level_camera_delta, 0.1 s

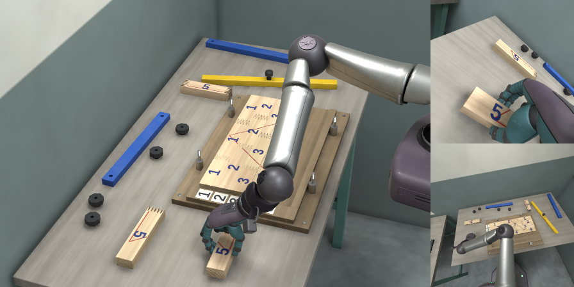R -4 1126 1139, 0 100 0, -95 0 31, 36, tips 15 20 124, 24 71 125, 6 71 125, -10 40 63, -21 39 57. Base. Camera 1148, -1 59 81, 100 2 0

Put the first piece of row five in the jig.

R504462506500500500485t504540485i497478493m499480492r500500498l501501498 B500500500
